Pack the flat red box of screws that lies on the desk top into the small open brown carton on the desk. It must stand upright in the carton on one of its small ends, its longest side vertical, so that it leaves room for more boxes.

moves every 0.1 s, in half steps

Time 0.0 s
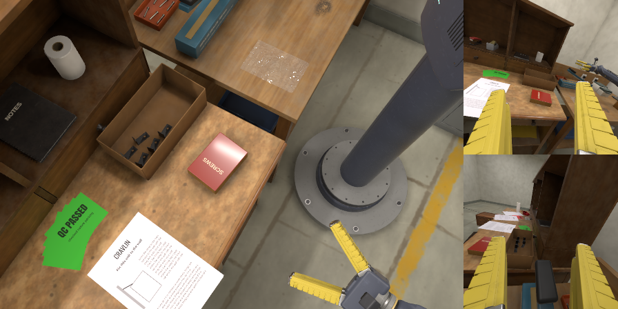C569 R478706455436507424424489564110e593713539 L539707277425507565557458571110e670706244

L500500500500500500460
L496504506498500500460
L488512516494502498460
L473524537488506498500
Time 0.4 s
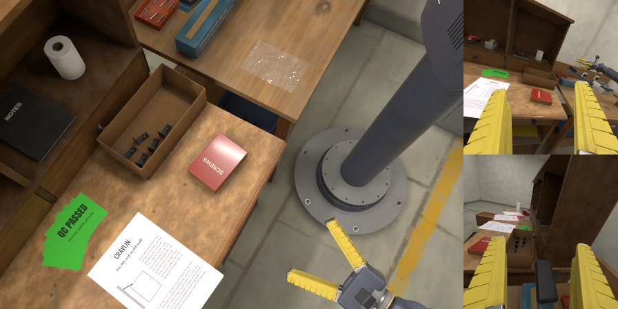C569 R478706455436507424424489564110e593713539 L537709279425510566558460571103e669706243

L458538557482510496460
L450546567478512497463
L448548571476512497500
L448550571476512495500e413480476
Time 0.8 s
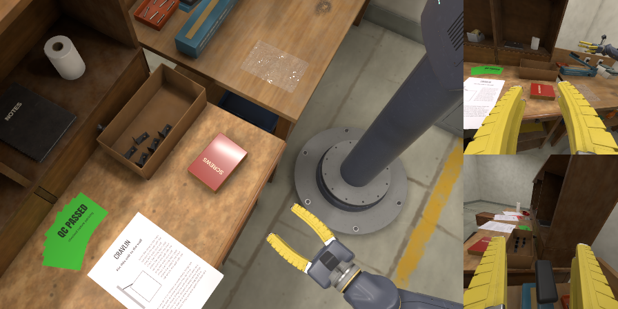C569 R478706455435507424424489564110e593713539 L526719294432522570563470571061e654702237

L448550571474512495500e414508496
L448550571474512495500e416542518
L444552578474512495500e409554531
L438556584472512495500e397544533
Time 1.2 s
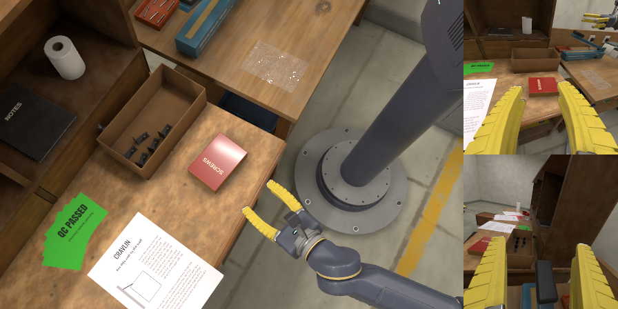C569 R478706455435507424424489564110e593713539 L514730311440537570569481570061e634709240

L436558586470514495500e389532535
L436560586470514495500e385528541
L436558586470512495500e387528549
L438558584472512495500
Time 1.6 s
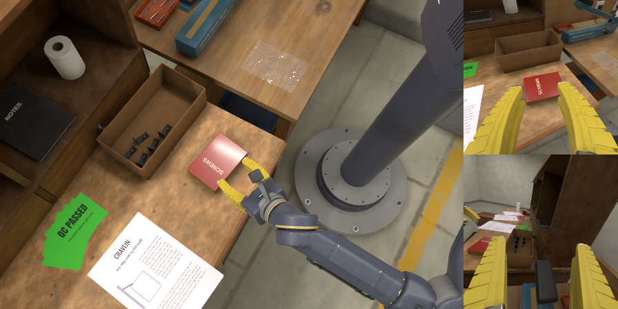C569 R478706455435507424424489564110e593713539 L500743330448554566576493565061e610717249

L442556578476510495500
L446554572482508496500
L454550563488506498500
L461546553492502498500
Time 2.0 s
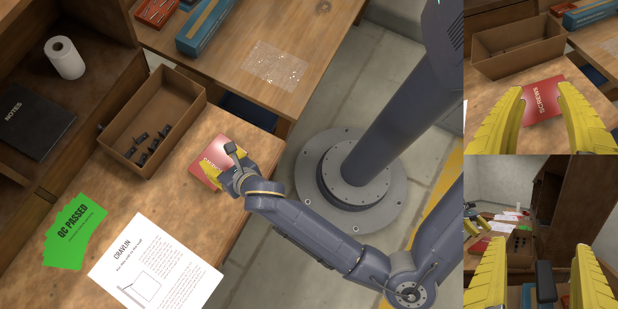C569 R478706455435507424424489564110e593713539 L489755344454563562580499560061e592721262

L473534537494500500500
L483522524
L492510510498500500500
L498504504
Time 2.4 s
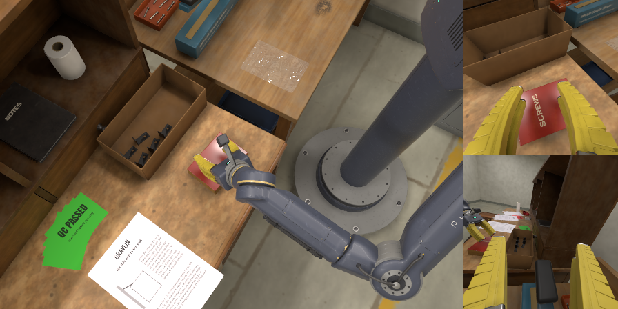C569 R478706455436507424424489564110e593713539 L486759349454564561580500560061e587724268

hold
hold
L498508502500500500504
L496518504
L494530510
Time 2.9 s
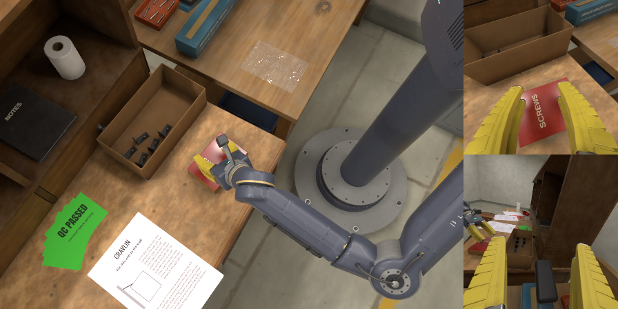C569 R478706455436507424424489564110e593713539 L485761349454564561580500560061e587725269

L494538510
L498534506500502500500
L506524498500504500500
L522512489500510500500
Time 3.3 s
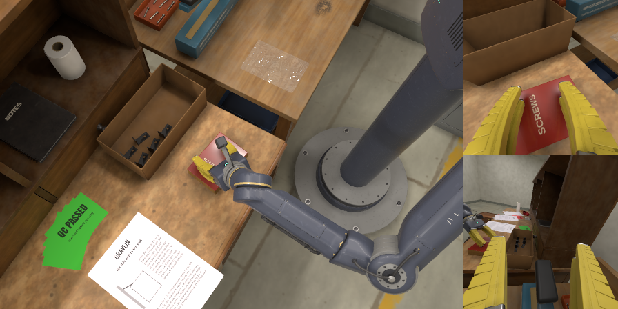C569 R478706455436507424424489564110e593713539 L485766351455564562581500559066e586727272

L541514481500516500500
L553514475500522500500
L559514474498526498500
L561514472498528498500
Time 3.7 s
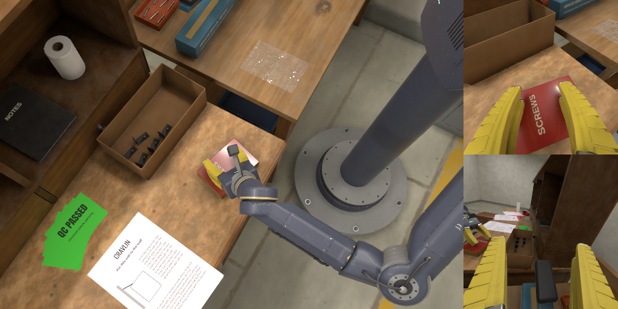C569 R478706455436507424424489564110e593713539 L494766347464563568588500547065e591723265

L563514472498528498500
L563514472498526498500
L561514472498526500500
L555512474498524500500
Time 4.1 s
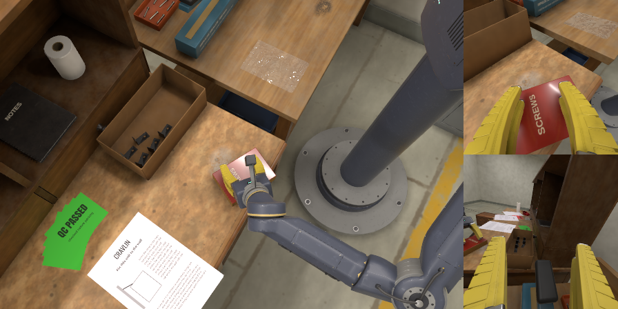C569 R478706455436507424424489564110e593713539 L506766341477564574595500530065e596719258

L545508479498520500508
L536496485498516504500
L530482489496512512500
L538466489493514530500e545486469
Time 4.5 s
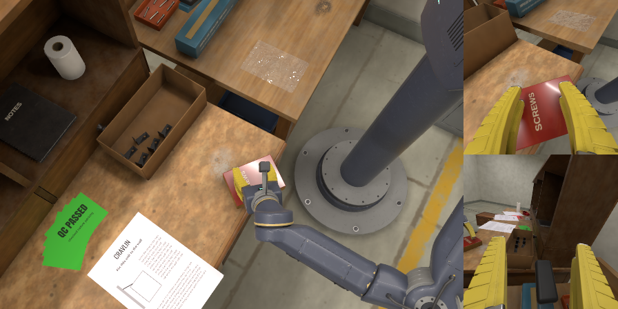C569 R478706455436507424424489564110e593713539 L514765338483564575598504519066e600716253

L550460483491516546500
L561466478490518556500
L565474476490518562500
L567490476490508566500
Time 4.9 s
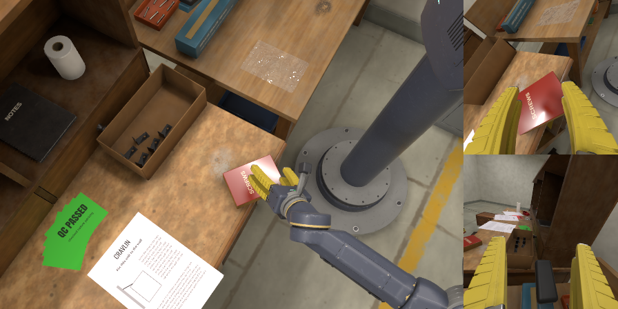C569 R478706455436507424424489564110e593713539 L526758333467560573590544505074e617710243

L563508478492498566500
L559520480494490566500
L553526481496486564500e606508503
L544534483494482564500
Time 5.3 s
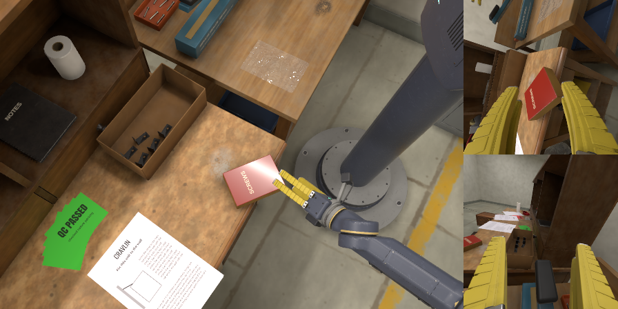C569 R478706455436507424424489564110e593713539 L539761329438541567558581504074e642709240

L528544485490478564500
L514552494490474562500
L502558498490472558500
L496550500491476546500
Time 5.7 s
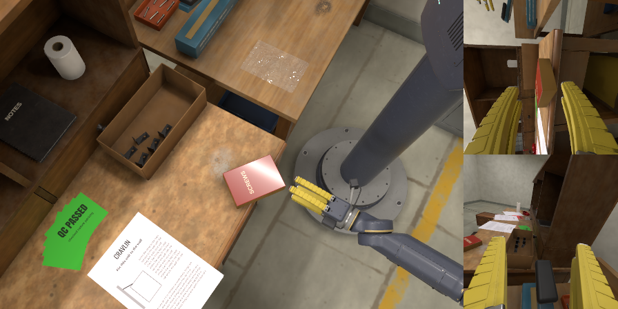C569 R478706455436507424424489564110e593713539 L543771327415511552515599503074e652721250

L496534502493482530500
L498518502496490516500
hold
hold
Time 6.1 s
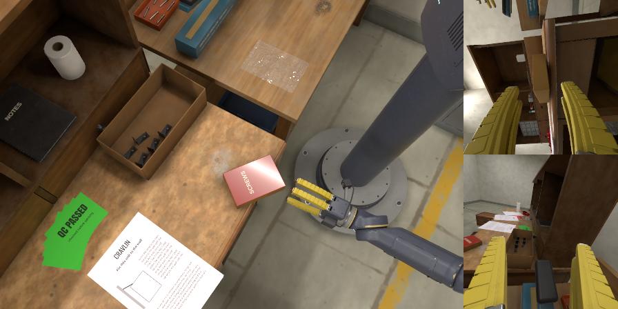C569 R478706455436507424424489564110e593713539 L543775327411499545500600500074e654729257

L500502500
hold
L492502502500502500500
L482500506500504500500
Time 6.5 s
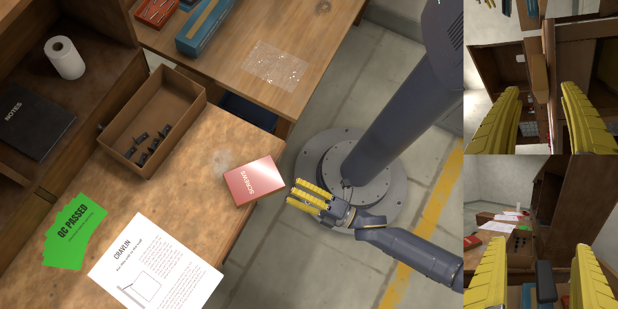C569 R478706455435507424424489564110e593713539 L541776328411500545500600500074e653729257

L464500513500508500500
L453500521500510500500
L449500523500510498500
L457500521500508498460
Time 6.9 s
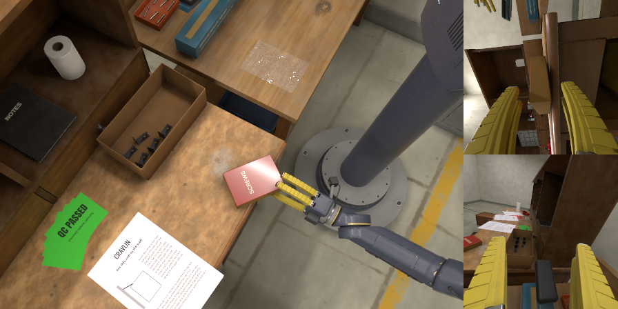C569 R478706455435507424424489564110e593713539 L532776332414500551500600501074e643731258

L468500515498504500460
L482500510498502500460
L492498504
L498500500500500500460
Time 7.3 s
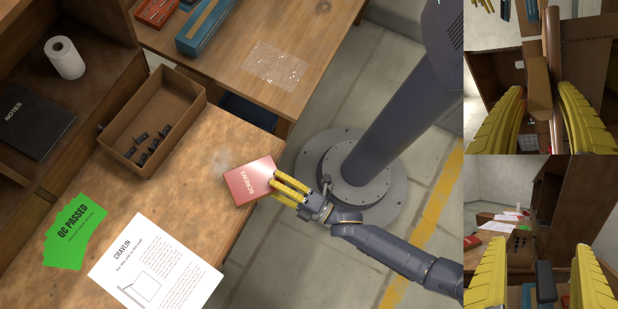C569 R478706455436507424424489564110e593713539 L528776334415500552500600500056e639732259

L500500500500500500460
L500500500500500500460
L500500500500500500464
hold
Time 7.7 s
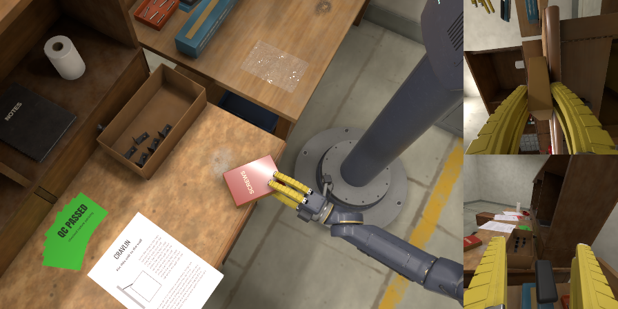C569 R478706455436507424424489564110e593713539 L528776334415500552500600500034e639732259

hold
hold
L498492502
L498480502500500498500
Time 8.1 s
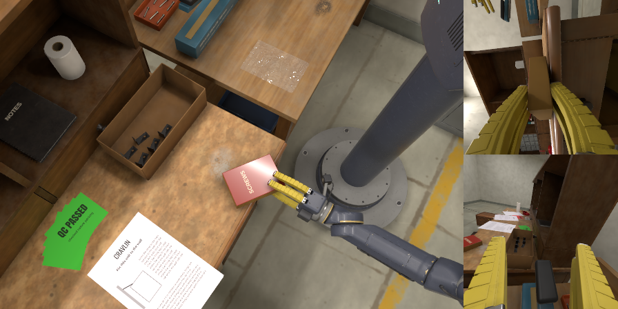C569 R478706455436507424424489564110e593713539 L528775334415501552501600500033e639732258

L496456502502504496500
L494432504504508492500
L488404508508514486500
L486386514511518480500
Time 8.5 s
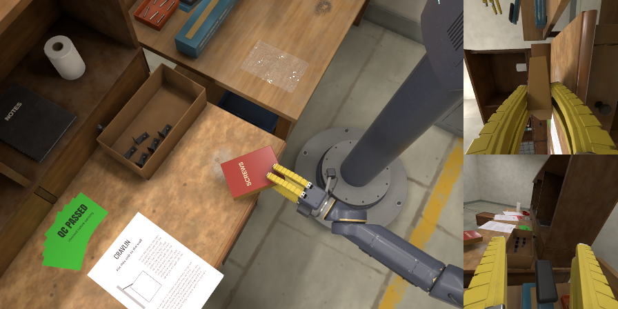C569 R478706455436507424424489564110e593713539 L526759335420508559512599503033e639726252

L480380519513520474500
L477382523513520472500
L465400533515514470500e456496499
L453420543515506468500e451534531
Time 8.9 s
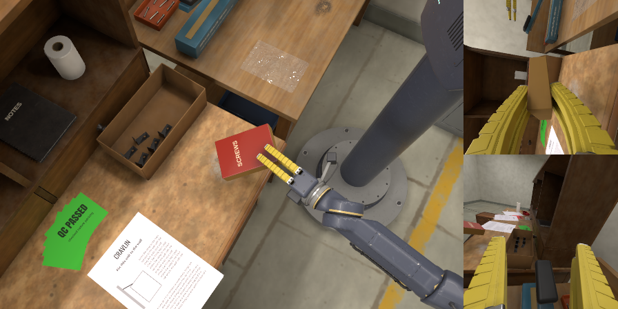C569 R478706455435507424424489564110e593713539 L520736341431520570537592510033e631719247

L436440556519496463500e434570570
L420456566521488457500e409582595
L410468576521484453500
L406470579521482451500
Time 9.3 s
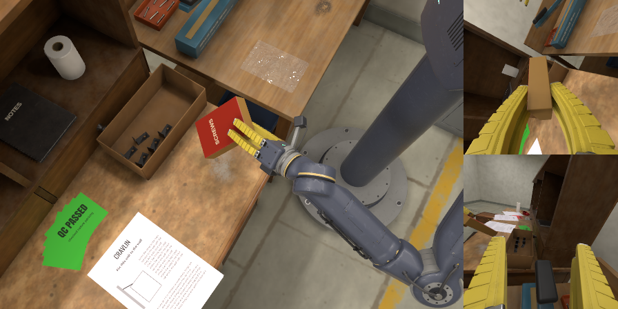C569 R478706455435507424424489564110e593713539 L502728356434534567564572527033e611733265

L406472579523480449500
L408472581523480447500
L408472581521482447500
L408472581521482449500
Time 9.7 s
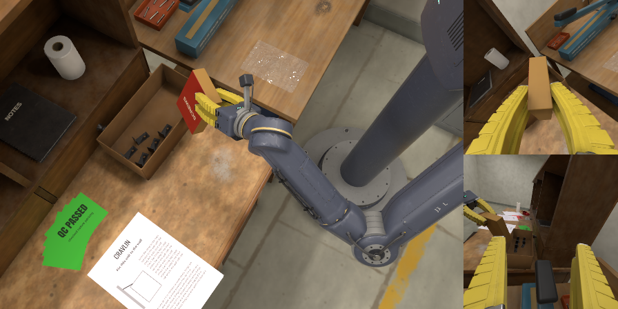C569 R478706455435507424424489564110e593713539 L482722373442549565581535546033e581734286

L410476576519484453500
L414482574517486460500
L424492566515490468500
L436502556511492478500
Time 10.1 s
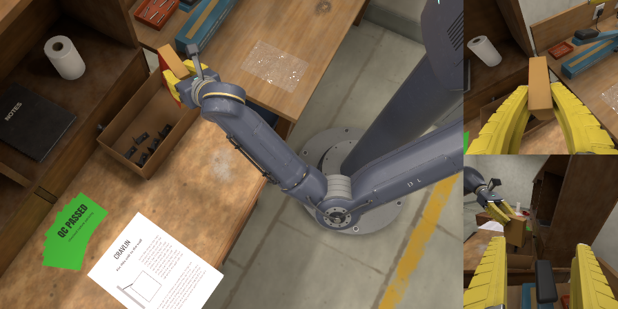C569 R478706455435507424424489564110e593713539 L464719389452557567583505556033e559724305

L455506537506496488500e467484555
L473506523504498496500
L486504510
hold
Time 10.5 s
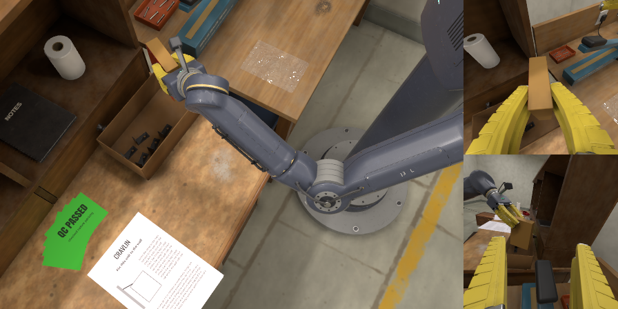C569 R478706455436507424424489564110e593713539 L458720393453557567582500557033e554722314

hold
hold
L502510498
L500526498
L500548498
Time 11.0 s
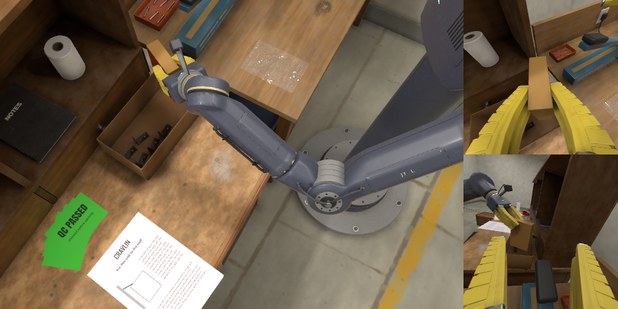C569 R478706455436507424424489564110e593713539 L459723393453557567582500557033e556723314

L500564500
L502576500
L502576500
L502570500e522526517
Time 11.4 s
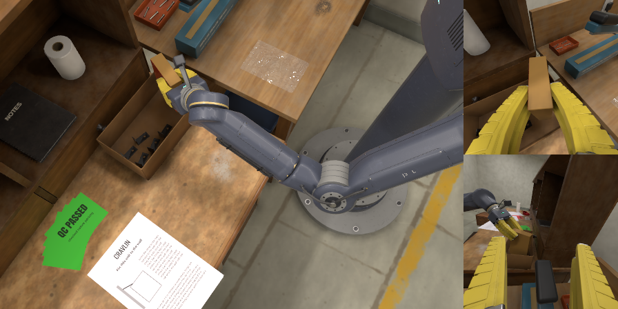C569 R478706455436507424424489564110e593713539 L459739393453557567582500557033e561729316

L500558498e518522516
L502540498e512514510
L502524498
L502514500
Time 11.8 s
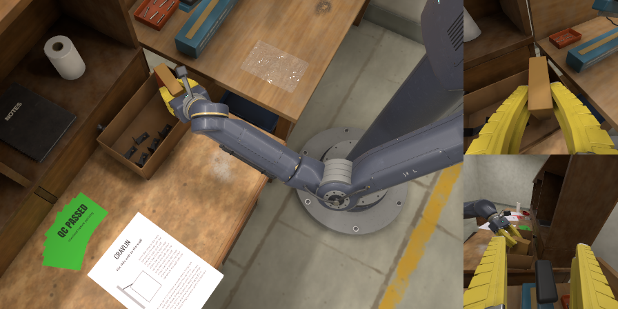C569 R478706455436507424424489564110e593713539 L459748393453557567582501557033e564732318

L500510500
hold
hold
L502508500500500498525
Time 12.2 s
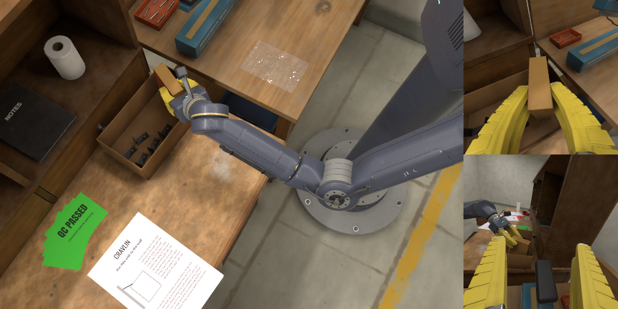C569 R478706455436507424424489564110e593713539 L459748393453557567582500557033e564732318

L502504500
hold
L500502500
hold
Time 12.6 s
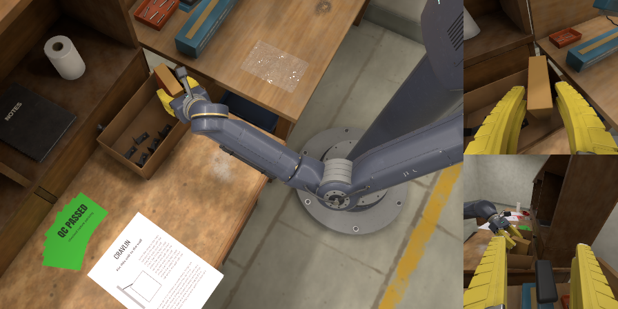C569 R478706455436507424424489564110e593713539 L459749393453557567582500557056e564732318

L500498500
L504494496
L508488492
L512476482
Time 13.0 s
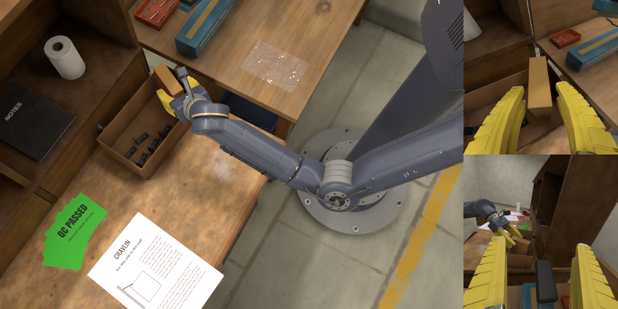C569 R478706455436507424424489564110e593713539 L459747392453557567582500557056e564732317

L517464474
L523452463
L529444459500500500537
L533436453e509490448
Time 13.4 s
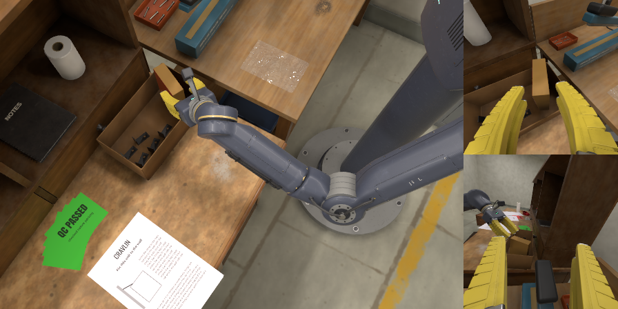C569 R478706455436507424424489564110e593713539 L464737385453557567582500558056e565731308

L535434449e509488448
L533440451e507484448
L529448455e505482452
L521462469e503486466
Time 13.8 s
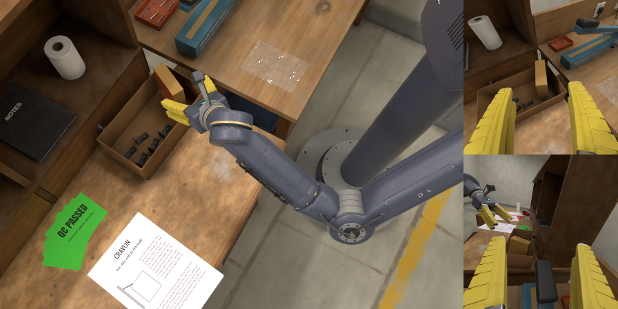C569 R478706455436507424424489564110e593713539 L472725374453557567582500558093e567728297

L514476482500502500500e501492480
L506490492
hold
hold
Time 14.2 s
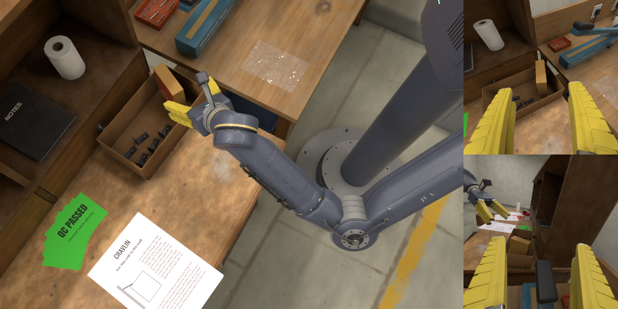C569 R478706455436507424424489564110e593713539 L473722372453557567582500557093e568727294

hold
hold
hold
hold
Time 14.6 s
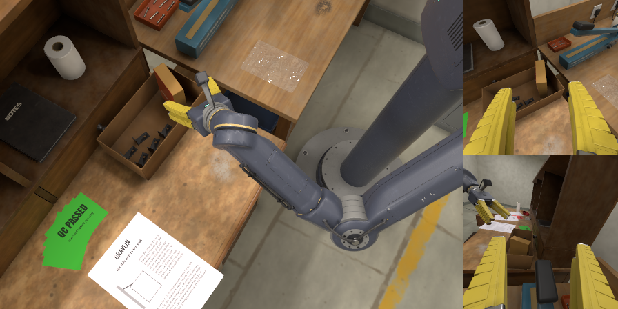C569 R478706455436507424424489564110e593713539 L473722372453557567582500557093e568727294

hold
hold
